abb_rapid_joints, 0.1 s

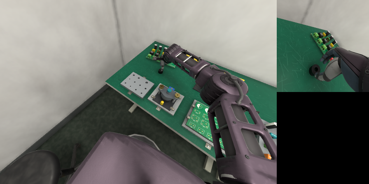R joints 84 -6 -95 51 63 -53 44, 624 146 801, 0 0 -100, 92 39 0, 37, tips 13 15 105, 20 63 106, 5 64 105, -8 34 55, -18 33 50. Torso joints 542. Base. Camera 112 35 1250, 47 28 -84, 51 -86 0
MoveAbsJ [83.5,-5.7,-95.5,50.5,63.2,-52.9,43.7], vmax, fine, tool0;
g_MoveTo 36.6;
Set_thumb [12.5,14.5,104.7];
Set_index [19.8,63.3,105.7];
Set_middle [5.3,64.0,105.4];
Set_ring [-8.3,34.0,55.3];
Set_little [-17.6,32.9,50.2];
Set_torso [542.2];
Set_base [0.0,0.0,0.0];

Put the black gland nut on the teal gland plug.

MoveAbsJ [82.9,-6.0,-95.7,49.8,62.6,-52.2,43.7], vmax, fine, tool0;
g_MoveTo 36.3;
Set_thumb [12.2,14.2,104.7];
Set_index [19.8,63.7,105.7];
Set_middle [5.3,64.6,105.3];
Set_little [-17.4,32.9,50.4];
Set_base [0.1,0.0,0.0];
